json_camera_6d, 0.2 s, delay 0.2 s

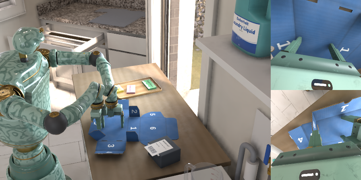R -183 186 1630, 3 87 49, 8 -49 87, 0. L -124 195 1778, 3 92 40, 100 0 -8, 93. Base. Camera 1057, -3 -87 -49
{"right": {"position": [-0.183, 0.186, 1.630], "rotation": [-0.996, -0.016, 0.087, 0.084, -0.487, 0.869], "gripper": 0.000}, "left": {"position": [-0.124, 0.195, 1.778], "rotation": [0.070, -0.401, 0.913, 0.997, 0.002, -0.076], "gripper": 0.093}, "base": [0.000, 0.000, 0.000]}

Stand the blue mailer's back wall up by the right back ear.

{"right": {"position": [-0.099, 0.176, 1.610], "rotation": [-0.993, 0.033, 0.117, 0.086, -0.488, 0.868], "gripper": 0.000}, "left": {"position": [-0.124, 0.206, 1.785], "rotation": [0.074, -0.398, 0.914, 0.997, -0.002, -0.082], "gripper": 0.094}, "base": [0.000, 0.000, 0.000]}
